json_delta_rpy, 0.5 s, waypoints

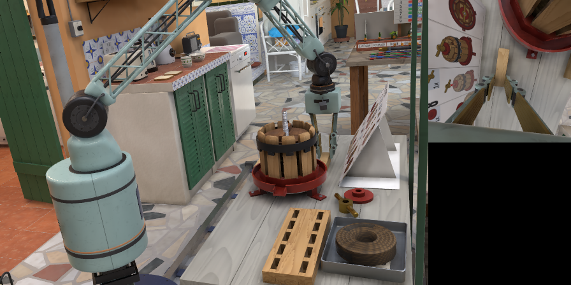R 853 -118 51, 0 0 -100, -76 65 0, 30. Base. Camera 13 -1497 690, 27 91 -33, 94 -32 -13

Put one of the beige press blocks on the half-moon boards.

{"arm": {"position": {"x": -0.2, "y": 0.0, "z": 33.9}, "grip": 0.10}}
